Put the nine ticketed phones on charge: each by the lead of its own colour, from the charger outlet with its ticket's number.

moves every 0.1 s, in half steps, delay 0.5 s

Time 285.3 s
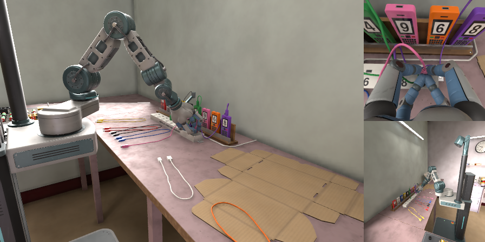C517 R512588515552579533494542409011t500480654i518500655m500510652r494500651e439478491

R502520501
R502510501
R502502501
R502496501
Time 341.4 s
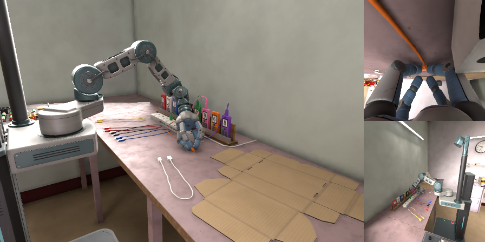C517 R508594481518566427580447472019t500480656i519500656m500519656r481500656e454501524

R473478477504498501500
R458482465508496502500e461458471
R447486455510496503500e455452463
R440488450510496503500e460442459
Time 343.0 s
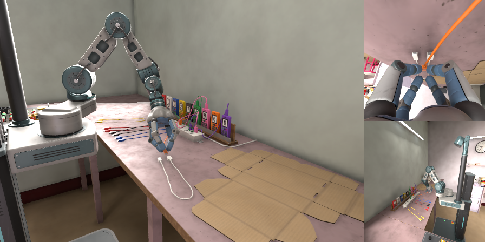C517 R481586458521576439584454472018t500480657i519500656m500517655r483500656e434477505

R488510498489500497500
R481520501483500495500
R475526499479500494500
R481526501481500494500
R489522501489500497500
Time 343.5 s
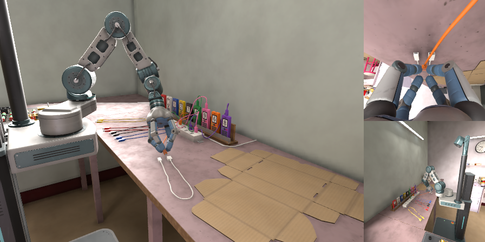C517 R481586458521577439584454471018t500480657i519500656m500517655r483500656e433476504

R496520499
R498518499
R498516499500500500500
R500512500
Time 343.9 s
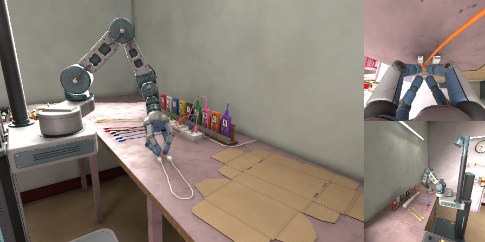C517 R477589457523568431582449476018t500480657i519500656m500517655r483500656e436483510

R502508501
hold
hold
hold
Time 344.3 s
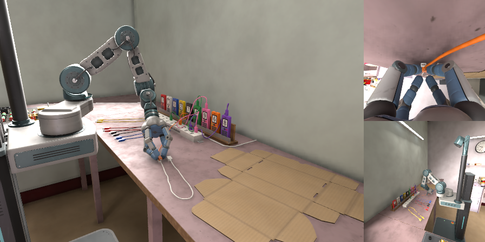C517 R476593457524564427581446479017t500481656i519500656m500517655r483500656e439488513

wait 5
Rt500507496i487499494m500488494r512500494
R502496501504500501500t500518490i472499483m500473484r527500483
R502484499508500502500t500528481i459499468m500462469r538500469
R504462499513502504500t500526483i461499471m500470476r530500476
R509448505521506506500t500520488i468499479m500478484r522500484
R519444514525514508500t500515492i476499485m500485490r515500490
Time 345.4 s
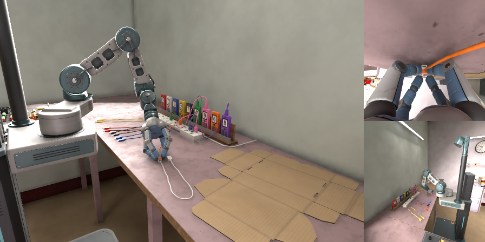C517 R476594457524564427581446479016t500482656i519500656m500517655r483500656e439489513

R531446522527520508500i475499485m500484490r516500490
R537448530529524507500t500519489i470499480m500480485r521500485
R538450532530526505500t500522487i466499476m500476482r525500481
R538450534530526505500t500525484i463499471m500472477r528500477
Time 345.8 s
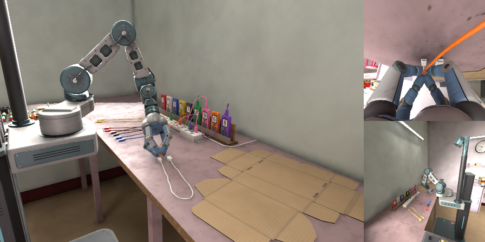C517 R476589458522570432582449475006t500483655i517500655m500508651r492500651e437483510

R538452534530526503500t500527482i459499467m500469473r531500473
R538452534531526501500i460499467
R536452534531528501500i460499467
R537452536532528499500i460499467
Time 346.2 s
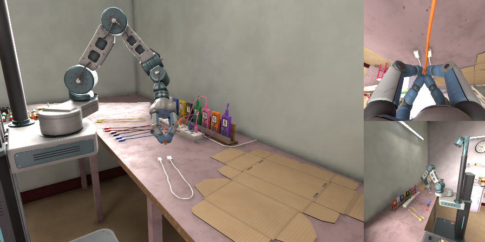C517 R482578463509583445579460454006t500483655i517500655m500509652r491500652e430473504

R537454536530528497500
R535454536531526495500
R533456535531526493500
R533462535530526492500
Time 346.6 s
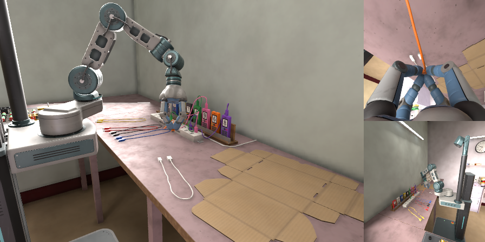C517 R489568471499593463569474432005t500483655i516500655m500508651r492500651e431470499

R533472535530528492500
R533486537530528490500
R531498536529526488500
R530502538529526486500
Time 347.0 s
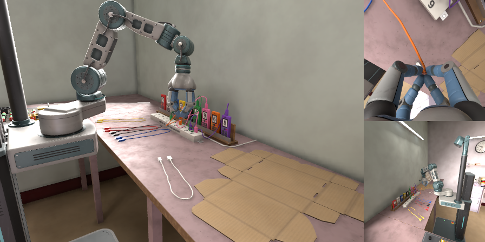C517 R497558479497599485553489416005t500483655i516500655m500508651r492500651e432468495

R532504541530528484500
R532504541528528483500
R531506543526526483500
R533506543527526481500
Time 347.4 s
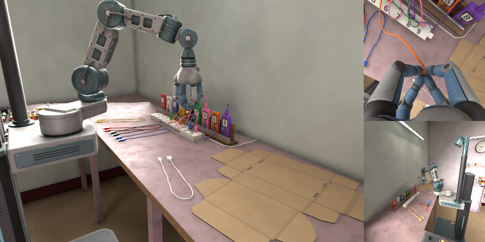C517 R504554487502600505535504407005t500483655i516500655m500508651r492500651e433468491

R533506541525528480500
R531506543523528478500
R530506545521526477500
R531506543521526477500
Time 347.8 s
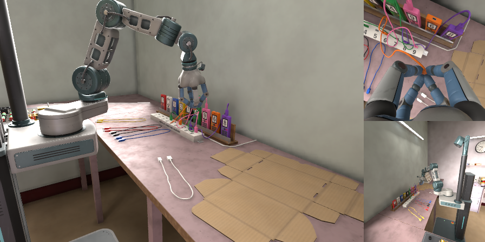C517 R511554496516596522518519403005t500483655i516500655m500508651r492500651e434468488

R530506538519524479500i460499467m500470474
R522504530513520483500
R515502521508512488500
R507502511504506493500t500525483i462500469m500472476r529500476
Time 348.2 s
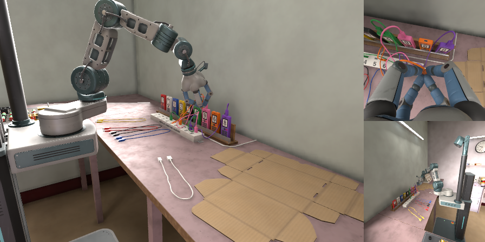C517 R518556506535588533503534406005t500483655i516500655m500508651r492500651e432468488

Rt500521487i468500477m500478483r523500483
Rt500515492i475500485m500485490r516500490
Rt500511495i481500489m500491494r510500494
R502500501t500513494i479500488m500489493r512500493
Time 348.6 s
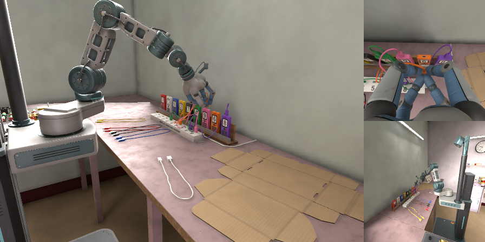C517 R524556513551578535494544411005t500483655i516500655m500508651r492500651e430468490

R508502507t500514493i477500487m500487492r514500491
R517508512t500515492i477500486m500486491
R530514519499500498500
R540518527
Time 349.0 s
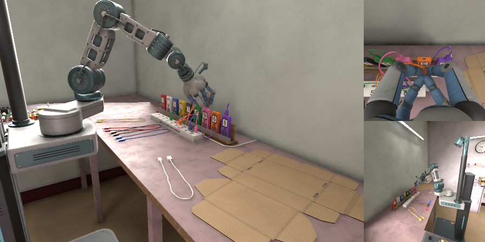C517 R524556514553577536494545411006t500483655i517500656m500509652r491500652e430468491

R538520526e532526512
R531520522t500519489i471500481m500481487r520500486
R517518512t500522487i466500477m500476483r524500482
R507518504i467500477
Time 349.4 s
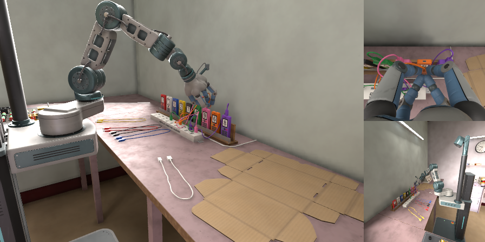C517 R527557516553577535494545411007t500483656i517500656m500509652r491500652e432469491

R502516501t500516491i474500484m500484489r516500489
R498516499r517500489
R498518499t500520488i469500479m500479485r522500484
R498518499t500523485i464500474m500474480r526500479
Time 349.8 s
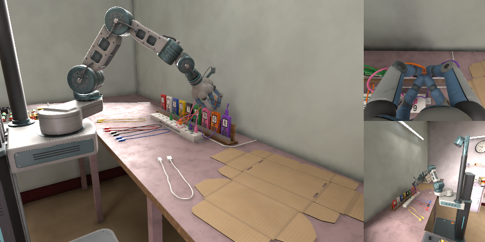C517 R534562521554577535494545411007t500483655i517500656m500509652r491500652e438474493

R498518499t500527483i460500469m500470476r530500475
Rt500529480i457500463m500467470r534500470
Rt500532477i454500458m500464466r537500465
hold
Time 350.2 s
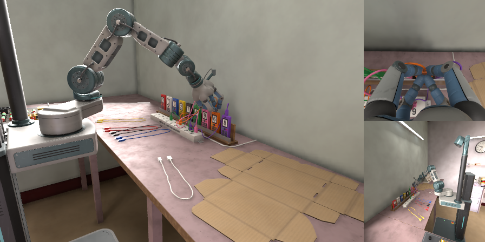C517 R535564521555576535495545411007t500483655i517500656m500509652r491500652e440475494

R498516499
R496520499
R494524500
R496524501
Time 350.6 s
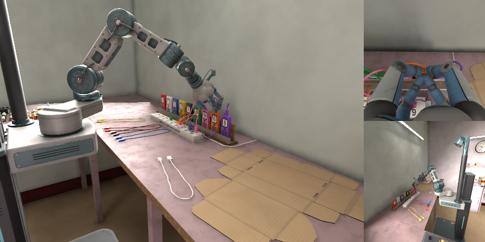C517 R535564521555576536495545411005t500484655i517500655m500508651r491500652e440475494

R498522501
R499520502
R498518499
hold
hold
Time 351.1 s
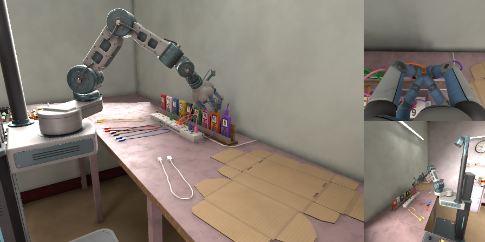C517 R535564521555575536495546411005t500484655i516500655m500508651r492500652e440475494

R498522499
R498526501
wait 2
R498516499
R498508499
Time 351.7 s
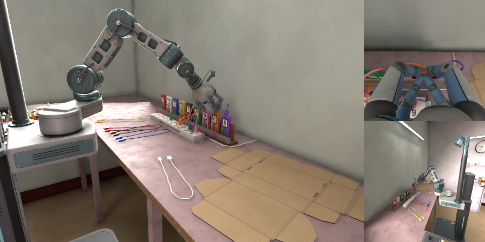C517 R535565521555575536495545411005t500484655i516500655m500508651r492500652e441476494

R500500500499500504500
R500494500
R500494500
hold
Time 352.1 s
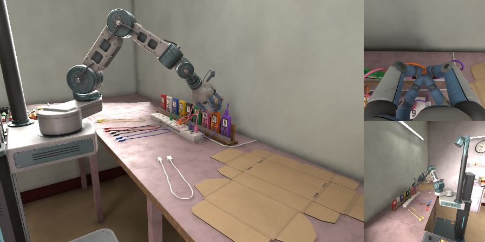C517 R535565521556575536495546411005t500484655i516500655m500508651r492500652e441476494

hold
R500500500t500528480i457500463m500468471r533500470
R498504499t500515492i474500483m500485489r516500488
Rt500498500i499500498m500508502r493500502
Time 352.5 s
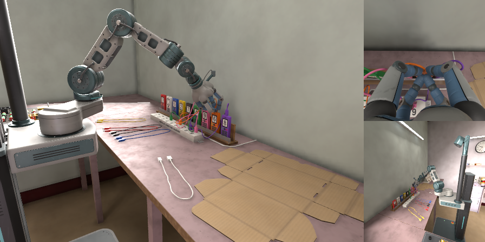C517 R535565521554576535495545411005t500484655i516500655m500508651r492500652e440475494

R497504497t500491503i509500502m500517506r483500506
R495500496t500490503i510500502m500516506
R490496493t500491502i509500502
R479488487t500496501i504500501
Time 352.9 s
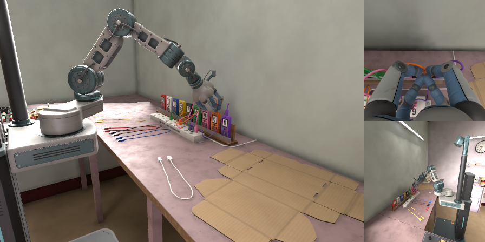C517 R535565521554576535495545411005t500484655i516500655m500508651r492500652e440475494

R467482479t500501500i500500501
R455474468499500504500i499500500m500501500r499500500
R444472462498500508500
R432476456495500511500
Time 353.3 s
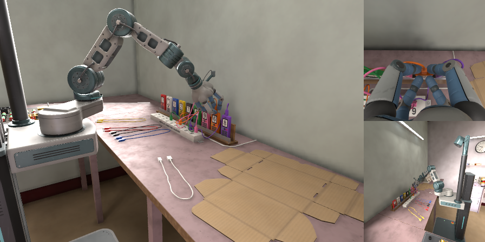C517 R534565520554576535495545411024t500476657i523500657m500520656r480500656e440475493

R423482450491500516500
R418488446487500521500
R417494444484500524500
R415496443484500526500
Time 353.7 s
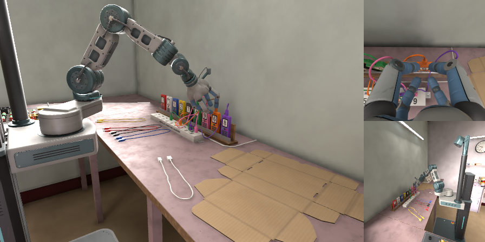C517 R528561516554577535494545411032t500474658i526500658m500525658r475500658e434471492

R417494444484500526500
R422494445484500524500
R429496451487500523500
R444498464488500519500
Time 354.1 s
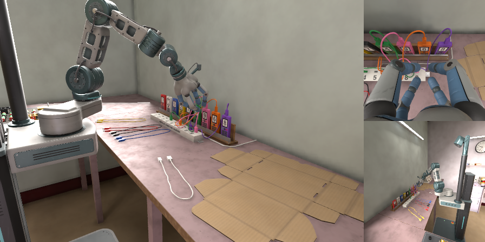C517 R512557506546584530490539408031t500475658i526500658m500525657r474500658e422466491

R463500476492500512500
R483500488496500507500
hold
hold
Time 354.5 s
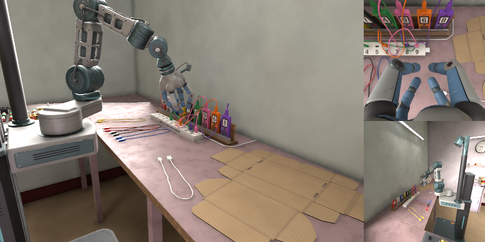C517 R494556494531593520484526405031t500475658i526500658m500525657r474500658e412463492

hold
hold
R502500501500498500500
R502502499500492500500
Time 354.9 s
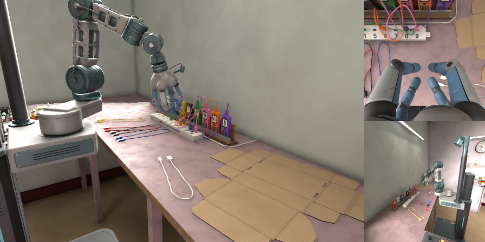C517 R485556488522596515482519403031t500475658i526500658m500525657r474500658e408462493

R505506497498484499500
R508508494496476499500
R510512495496468501500
R512514493496460501500
R516516490496452499500
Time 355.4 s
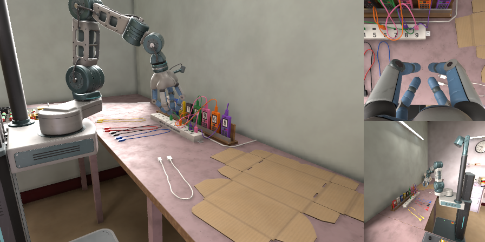C517 R485556488522597515483519403031t500475658i526500658m500525657r474500658e408462493

R516518488499444498500
R515520486499438498500
R518522482499432496500
R518522482500428494500e553504470
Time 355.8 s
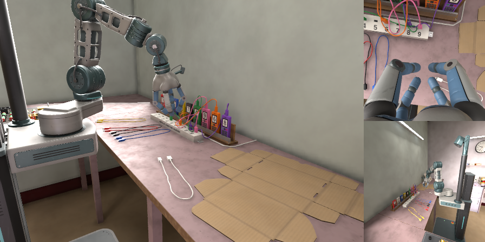C517 R487557487519597516499516401031t500475658i526500658m500525657r474500658e412462492

R517522480502424492500e554502466
R516522476505422491500e553506462
R514522475506420487500e554508458
R512522472508418486500e553508455
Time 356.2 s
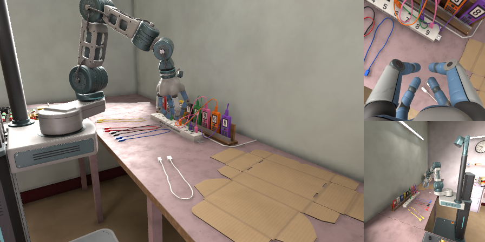C517 R490561485513597521538514409031t500475658i526500658m500525657r474500658e421464488

R513522471511418484500e552510453
R511520470512420483500e547512454
R507518471512424481500e544512453
R505516470514426481500e540510451
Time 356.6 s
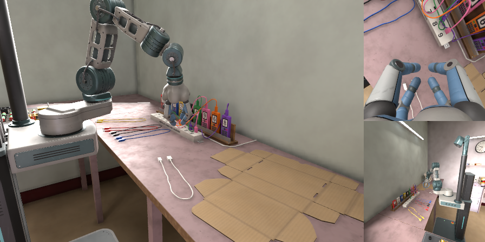C517 R493566481505596527581512443031t500475658i526500658m500525657r474500658e432465481

R504516472515430479500e537510453
R504514472515436479500e533510453
R502512473515442479500
R499510475514448481500
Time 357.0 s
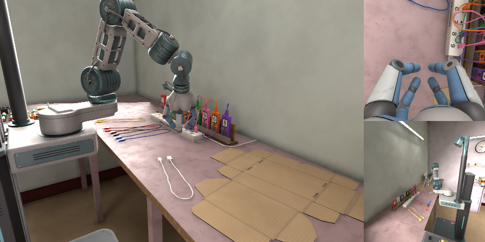C517 R495571475497594534600503499031t500475658i526500658m500525657r474500658e443468471

R498508479513454483500
R499508483511460484500
R498506485510468486500e512502472
R497504489507478490500e511500476
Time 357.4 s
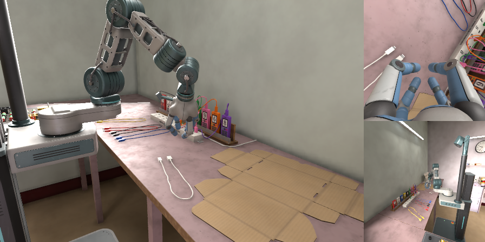C517 R496574469491591541587486548031t500475658i526500658m500525657r474500658e451470461

R498504491504486493500
R499502498501492496500
hold
hold
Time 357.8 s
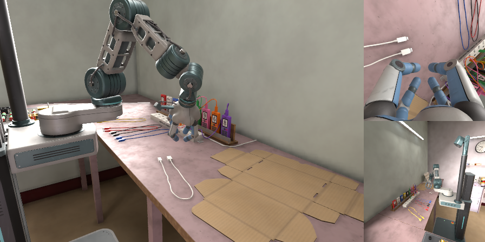C517 R496576465488588546562471572031t500475658i526500658m500525657r474500658e456472454

hold
R500514500
R501530498501500502500
R501536498
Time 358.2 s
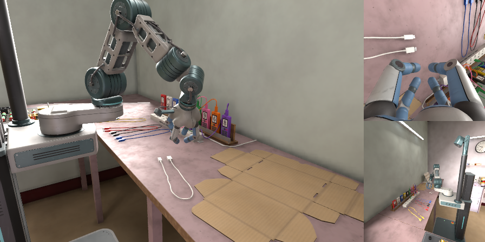C517 R496576463487587548551464578031t500475658i526500658m500525657r474500658e457472451

R501532498
R499520502
hold
R500500500
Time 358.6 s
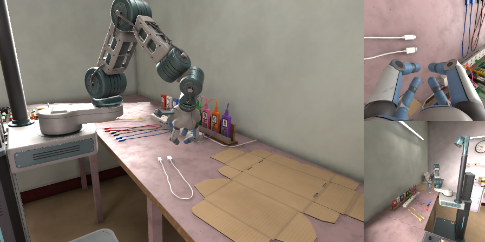C517 R495578463486587548551465578031t500475658i526500658m500525657r474500658e458473450

hold
hold
hold
R494502498504500501500
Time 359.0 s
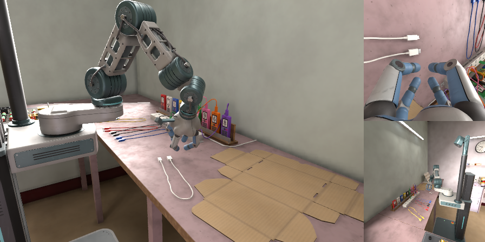C517 R496584463486586549551465578031t500475658i526500658m500525657r474500658e461476448

R487506494511500503500
R476514489523498507500
R469520484531496509500
R468522482533498510500
R467522484531498509500
R474522488523498507500
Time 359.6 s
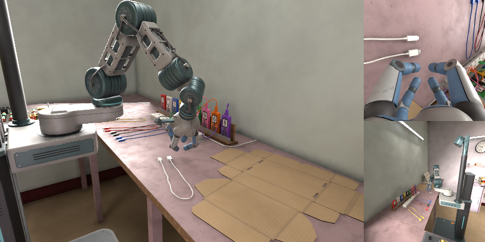C517 R495584463485585550552463577031t500475658i526500658m500525657r474500658e461476448

R485522493515498505500
R492522498
R498520499502500501500
R500514500
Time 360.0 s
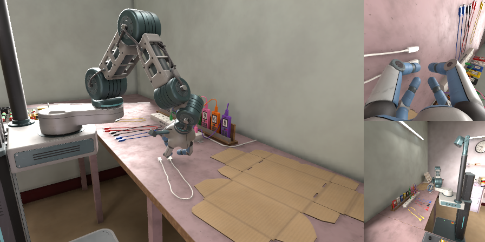C517 R488588460479572567553451569031t500475658i526500658m500525657r474500658e466483434

R500508500
R502508501
Rt500497501
Rr496500501
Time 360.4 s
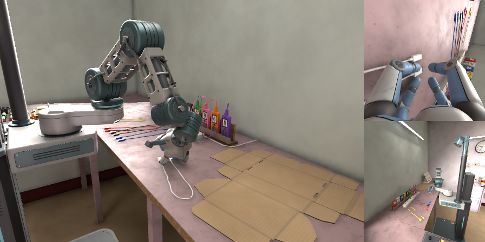C517 R485592459476564573554446565031t500475658i526500658m500525657r474500658e469491424

Rt500496501r496500502
Rt500497501i495500500m500495500
Rr497500501
Ri495500500m500495500
Rt500498501m500498500r498500501
Rt500501500i496500498m500496498r502500500
hold
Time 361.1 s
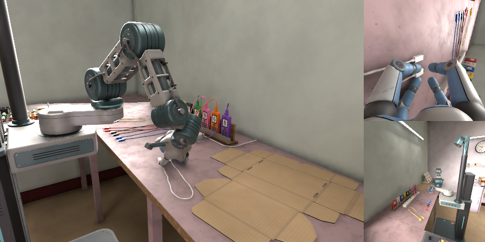C517 R485593459476564573554446565029t500477656i526500658m500525657r477500656e469492424

Ri497500498r502500500
hold
hold
R502500501
R500494500
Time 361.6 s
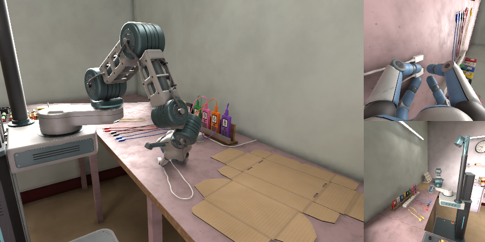C517 R485593459476564573554446565023t500477656i520500657m500520657r478500656e469492424

R496486501
R488480498m500499500r503500499
R475484492
R466492488
R464500489t500502500
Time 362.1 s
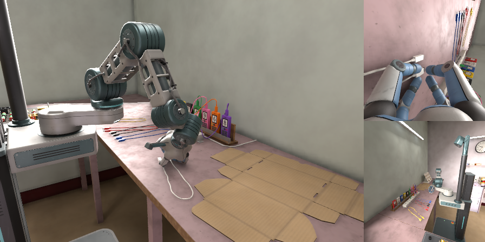C517 R485593459476564573554446565021t500478656i518500655m500517656r478500656e469492424

R469506491
R482512497
R494516498
R498514499
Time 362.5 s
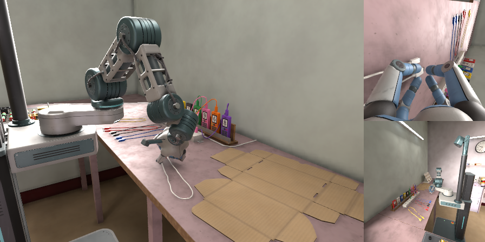C517 R482590458476564573554446565020t500477657i518500655m500517656r478500657e467489424

R500512500
hold
hold
hold
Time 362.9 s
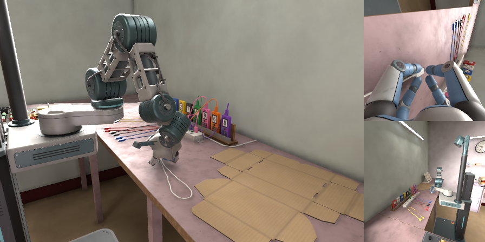C517 R476592456477564573554446565020t500478657i518500655m500517656r478500656e464488423

Rt500509495i488500494m500488494r514500494
R500500500t500520489i472500483m500473483r529500483
R500492500496500499500t500529481i461500470m500462469r542500468
R499480504492500498500t500527483i469500475m500470475r540500470
R498466512487498496500t500522488i477500483m500477483r533500478
R495456524483494495500t500516492i484500490m500484490r525500485
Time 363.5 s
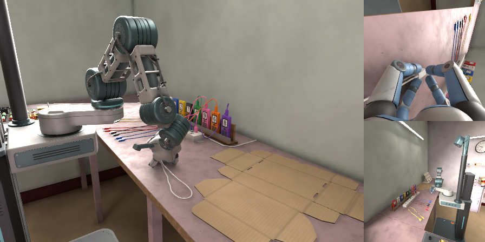C517 R476593456476564573554446565019t500478657i518500655m500517656r478500656e465489423

R491460543480486492500t500513493i487500492m500488492r522500488
R485470562478478491500t500517491i483500488m500483488r526500484
R483478578478472491500i483500489m500483489r526500485
R481482584480470492500t500514493i487500492m500487492r522500488
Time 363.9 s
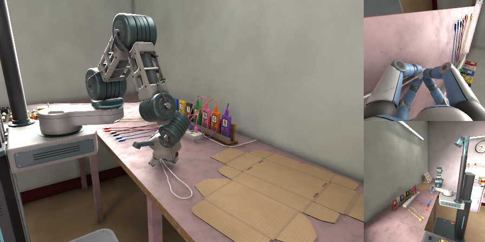C517 R476591456477566571553447566008t500480655i509500652m500508652r481500656e463486425

R480484586481468488500t500512494i489500493m500489493r520500489
R478484585479468485500
R479484583479470485500
R479484583481470486500
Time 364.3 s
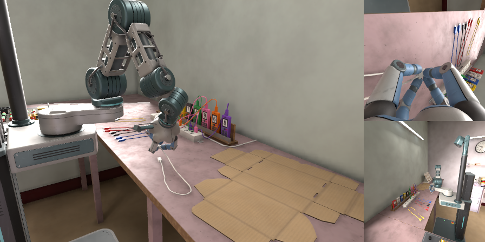C517 R474584464475577558544455578010t500480656i509500652m500509652r480500656e457474443

R477484583484470485500
R477486583484470483500
R477486583485470481500
R477486583485468481500
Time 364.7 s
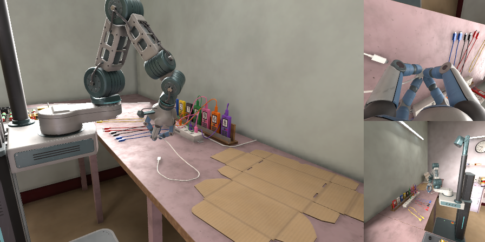C517 R470581482471587539521465592010t500479656i510500652m500509652r480500656e447467467

R478484581487468479500
R478486581488470478500
R478488579490470478500e440500540
R478490579490470478500
